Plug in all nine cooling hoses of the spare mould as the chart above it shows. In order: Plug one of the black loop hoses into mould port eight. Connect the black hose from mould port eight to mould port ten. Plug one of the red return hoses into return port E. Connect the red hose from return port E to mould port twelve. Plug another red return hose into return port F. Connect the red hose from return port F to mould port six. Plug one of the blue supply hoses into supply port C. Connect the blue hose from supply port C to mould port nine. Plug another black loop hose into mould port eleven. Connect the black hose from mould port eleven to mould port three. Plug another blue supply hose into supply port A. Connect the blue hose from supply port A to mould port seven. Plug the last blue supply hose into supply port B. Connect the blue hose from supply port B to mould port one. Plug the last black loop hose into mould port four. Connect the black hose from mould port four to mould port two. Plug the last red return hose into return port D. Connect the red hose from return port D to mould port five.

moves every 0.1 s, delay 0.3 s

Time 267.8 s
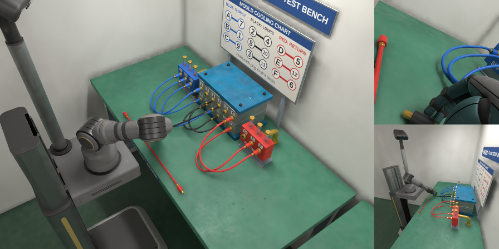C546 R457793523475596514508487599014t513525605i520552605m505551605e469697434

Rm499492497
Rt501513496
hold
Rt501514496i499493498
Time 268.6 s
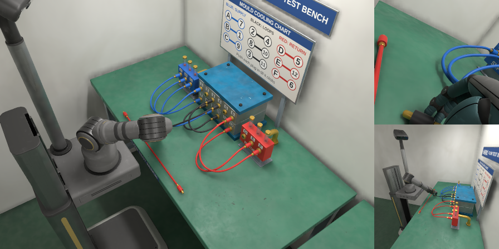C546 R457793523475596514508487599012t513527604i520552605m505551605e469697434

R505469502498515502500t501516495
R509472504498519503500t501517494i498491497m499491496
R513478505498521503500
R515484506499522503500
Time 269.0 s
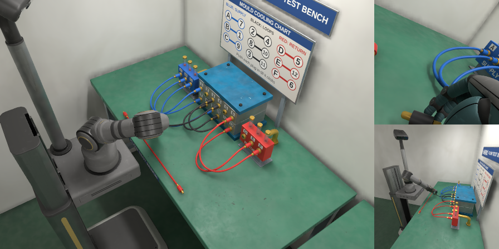C546 R457785523475596516518489598011t513527604i520551605m505550605e466692433

R516487506499522503500t501518494e499505491
R515489507499522504500e502508492
R516489507499522504500
R516489507499522504500
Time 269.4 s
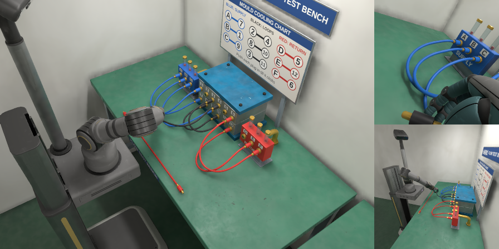C546 R462778525477595520543492590010t513527604i520551605m505550605e461686431

R516488507499522503500
R515489507500522503500
R515489507500523503500e506505503
R516489506500523504500
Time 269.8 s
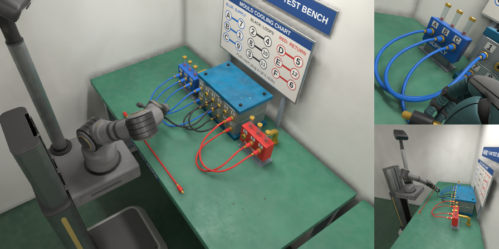C546 R467774527478594524564496577010t513528604i520551605m505550605e462688429

R516489506501522504500
R516489507501522503500
R515489507501522503500
R516490507501522503500e505500514
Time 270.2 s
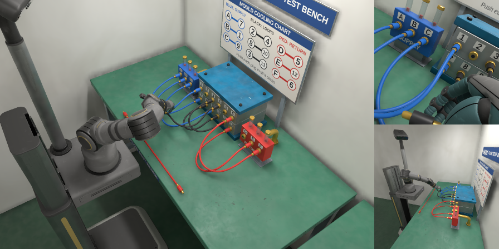C546 R473770530481593530585500553010t513528604i520551605m505550605e463689431

R516490507501522503500e505501514
R516490507502522503500
R515491507502522503500
R515492508502522503500
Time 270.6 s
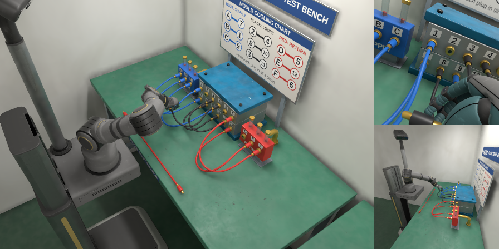C546 R479766533487592536596503528010t513528604i520551605m505550605e465689435

R516492508502522503500
R516492508502523503500
R516493508503522502500e505503520
R516493508503522502500e505504521
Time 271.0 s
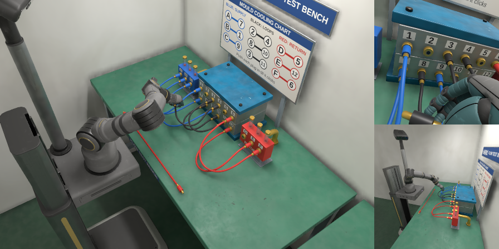C546 R484763536494591541600507501010t513528604i520551605m505550605e466689441

R516493508503522502500e505505521
R516493508503522502500
R515493508503522501500
R516492508503522501500t500517494i498490497m500492497
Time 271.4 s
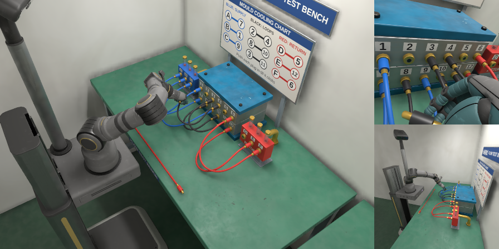C546 R491760539503589545596511473010t513528604i520551605m505550605e468689448

R516492508503523501500
R516494508503523501500
R516497509504522500500
R517502509504522500500
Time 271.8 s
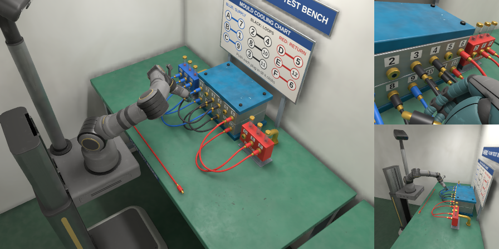C546 R496758541512588546586513451010t513528604i520551605m505550605e469690456

R518506510504522500500
R519512510503521500500
R518518510503520499500e502523527
R516519508503517499500
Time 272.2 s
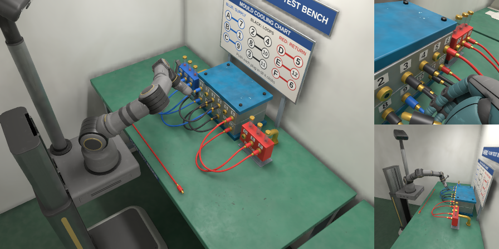C546 R503757545526586544566518427010t512528604i520551605m505550605e469693465

R512516506502513499500
R508509503
R503504501501503500500
hold
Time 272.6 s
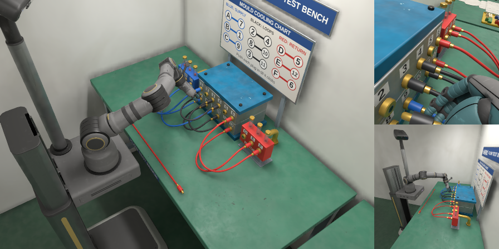C546 R510763548536584540547520414010t512528604i520551605m505550605e470700475

hold
hold
R503499502499503500500
R505499504499505501500
R506499505499505501500
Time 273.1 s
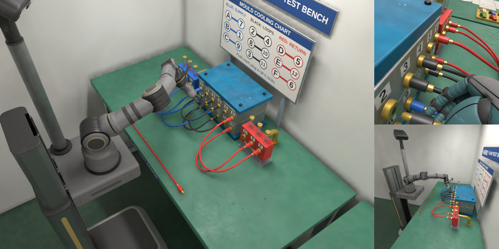C546 R511765549538584539543521412010t512528604i520551605m505550605e470703477

R506499504
R506500503
R506500503500501500500
hold
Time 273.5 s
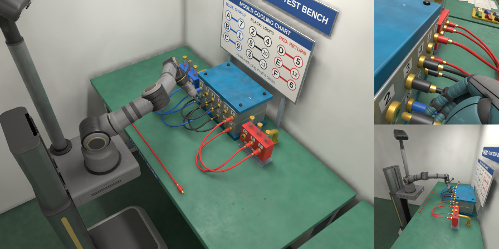C546 R512765550539584536539520410010t512528604i520551605m505550605e469704480

hold
hold
R504500502t502520492i498489496m500489495
R505500503501501500500t503524490i498487495m500487494
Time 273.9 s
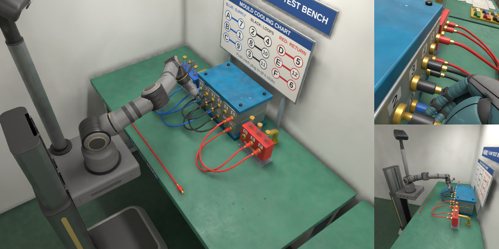C546 R514765551540585535538520410010t511528604i520551605m505550605e468706482

R506500504
R507500505i498486494m500487493
R507500505500501500500t504524489
R508500506
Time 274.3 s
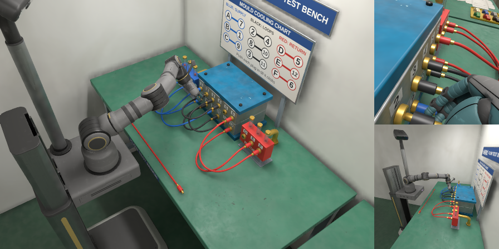C546 R514765551540585535538520410010t511528604i520551605m505550605e468706483

R510501508500501499500
R510501508501501499500t505524489i498488495
R510501508
R509501507
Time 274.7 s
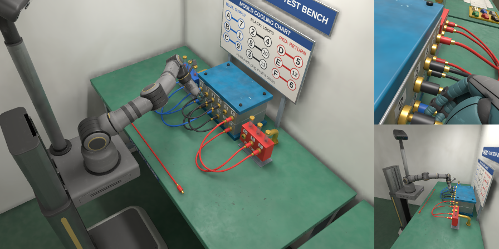C546 R515765552540585534536520409010t511529604i520551605m505551605e467707485

R509501507501500499500
hold
hold
hold
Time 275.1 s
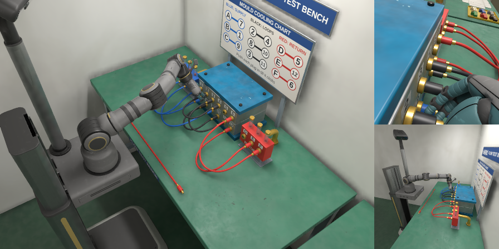C546 R516765553540585534534520408010t510530603i520552605m505553605e466709487

R504500502
R500499498500500500500
R499499497
R499499497t504517494i498490497m500489496
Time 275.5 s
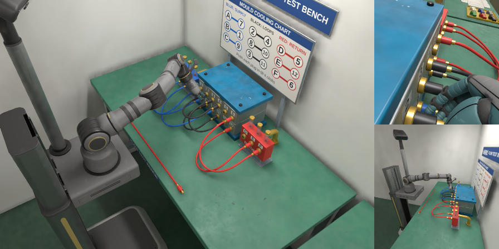C546 R516765553541585533533520408010t510531603i520552605m505553605e466709488

R499499498t500506498i499497499m500496499
Rt499500500i500501500m499501500
Rt499500500i500502500m499502500
Rt499499499i500502500m499503499
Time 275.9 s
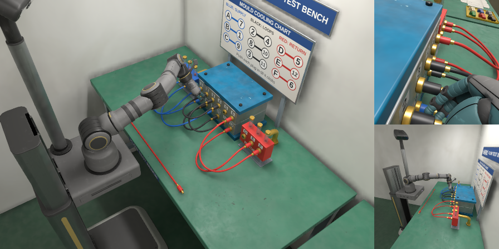C546 R516765553541585533533520408010t511529604i521552605m505552605e467707486

Rt499499499i500503500m500503499
Rt500494500i500506500m500506500
Rt501493500i500504500m501504500
Rt502494501i499502500
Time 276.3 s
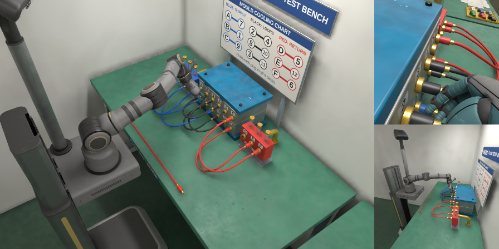C546 R516765553541585533533520408015t510527604i521554605m504555605e467707486

hold
R499498499
R496488495
R491477492t501500500
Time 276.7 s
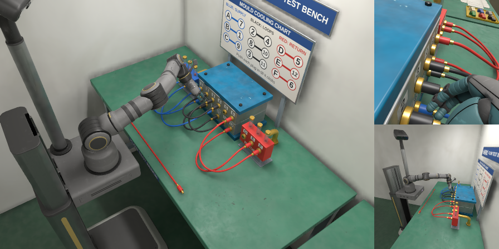C546 R516765553541585533533520408026t511521604i520559605m505559605e467707486

R488469488
R486470485
R487481476499504500500
R489495466498509500500e505489478
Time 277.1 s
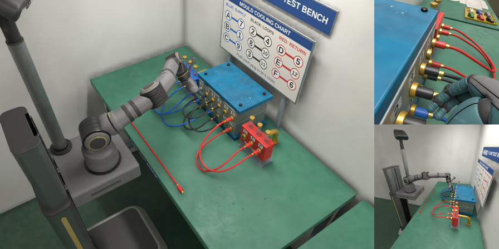C546 R514760551541585533534520408026t512520604i520559605m505559605e467705484

R489505454496514500500e507494476
R488511447495518501500e504490476
R487514444494521502500e501487478
R488515444494522502500e497484483
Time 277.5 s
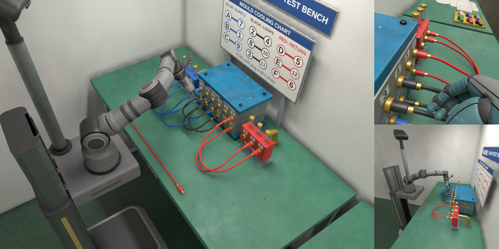C546 R509754542543585530528519406026t513520604i520559605m505559605e468698477

R489516445494522502500e496486485
R489516446494523502500
R489516447495523503500
R489516448495523504500e501495484
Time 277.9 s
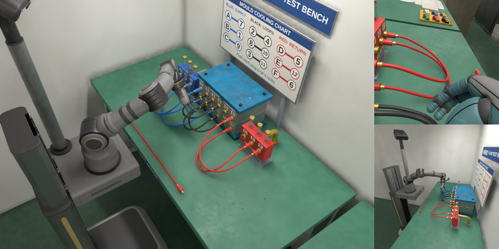C546 R504759521548587513503513401026t513520604i520559605m505559605e468693468

R489516448495522504500e498492485
R489516448495522504500
R489516448495523504500
R490515448495523504500
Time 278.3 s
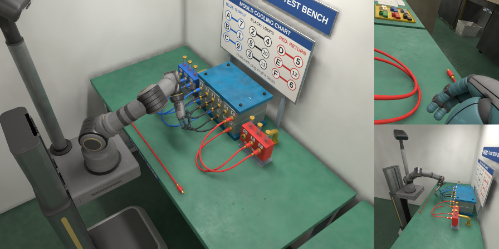C546 R501764504546589497479508402026t513520604i520559605m505559605e468690462

R490515448496522505500
R490515448497522505500
R490516447497522505500
R490518447497522505500
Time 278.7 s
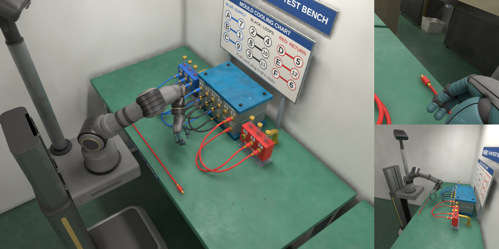C546 R496771483538590478450500413026t513520604i520559605m505559605e468689455

R489521446497521505500e501509470
R490523446498520505500
R491523452498517504500
R493520462499513503500
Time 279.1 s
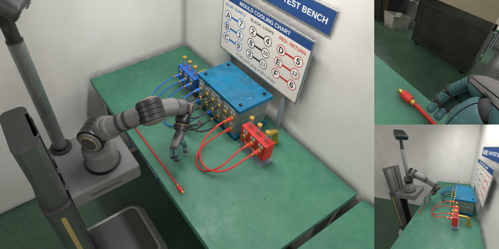C546 R492776466526591467431494428026t513520604i520559605m505559605e468689446

R496512478499508502500
R498505490
hold
hold
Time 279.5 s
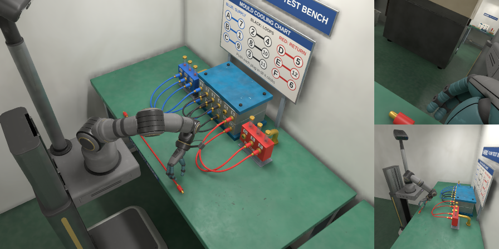C546 R488784448514591461417489445026t513520604i520559605m505559605e468693437

hold
R501510496501499500500
R502521492
R503525490501499500500
R502522492
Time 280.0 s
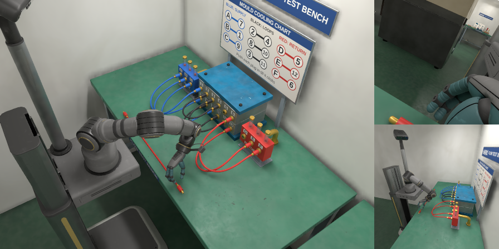C546 R487786445511591460416488448026t513520604i520559605m505559605e468694435

R502513495
hold
Rt499501500i500498500m500498500
Rt499507500i500492500m500492500
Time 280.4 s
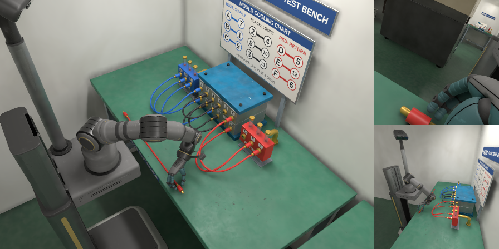C546 R488794442512591461416488447026t513520604i520559605m505559605e470698435

Rt500502500i500498500m500498500
Rt500506499i500497499m500498499
Rt500513497i499494498m500495498
Rt501518495i499491498m500492497
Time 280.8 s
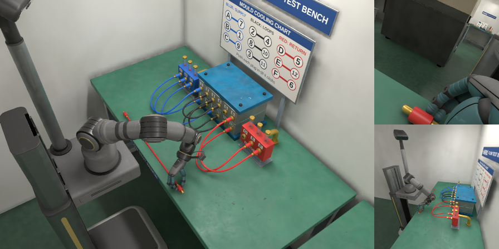C546 R488794442512591461416489447019t513523604i520555605m505555605e470698435

Rt501515495i499492498
Ri499490497m499494498
Rt501514495i498489496
hold
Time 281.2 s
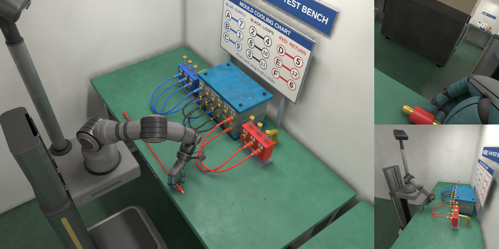C546 R488795442512591461416488447011t514529603i520554605m506552604e470699435

R500501500t501515495i499491497m500494498
hold
R500499500
R500491500500498500500
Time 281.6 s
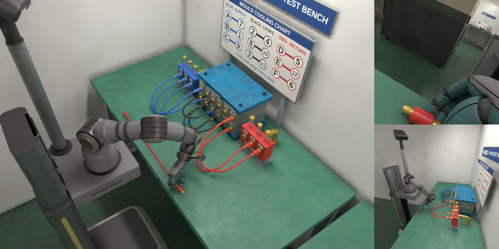C546 R488794442512591461416488447011t513529603i520553605m505551604e470699435

R501481501501496499500
R505471504501493498500t501510497i498493499m500496499e489479498
R511466509502489498500e488477500
R519468514502484498500e490480504
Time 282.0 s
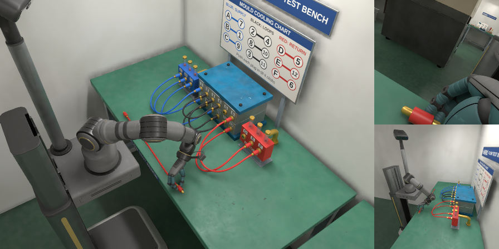C546 R488793442512591461417488446011t513529603i521553605m505551604e470698435

R525473519503480497500i499493498
R528479522503479497500
R529482523504478497500
R530483523504478497500
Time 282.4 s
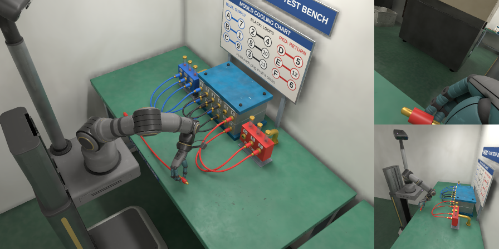C546 R493782445521592466426492433011t513528604i520553606m506551605e466690435

R530484523505478497500
R531484523505478498500
R531486523505478498500
R532487523504478498500t501512496m499495498e499499501
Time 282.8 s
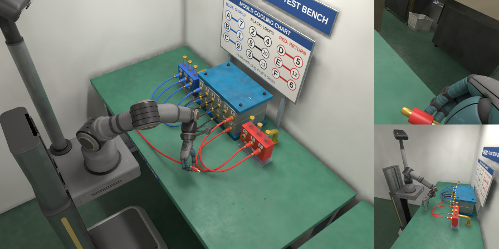C546 R504775454532592478447498415011t513528604i520553606m506551605e464686438

R532488523505478498500t501514495i499492497
R533489522505478499500t502516494i499491497m499494497
R533490522505478499500t502517494m500493497
R533491523505478500500i498490497
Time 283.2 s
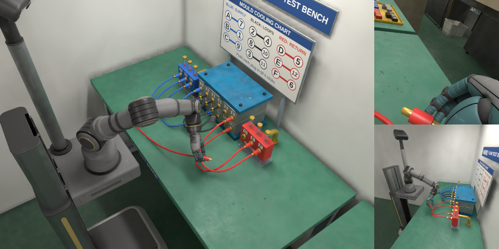C546 R516770463538592493472504404011t513528604i520553606m505551604e463684440

R534492523505478500500
R535494523506477500500
R535496523506477501500
R535500524505478501500
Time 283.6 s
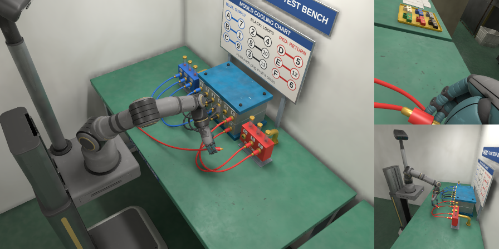C546 R528767471537592509499510401011t513528604i520553605m505551604e463685440

R533506524505480501500e513520501
R529513520504483501500
R523518517503487500500
R517519512502491500500
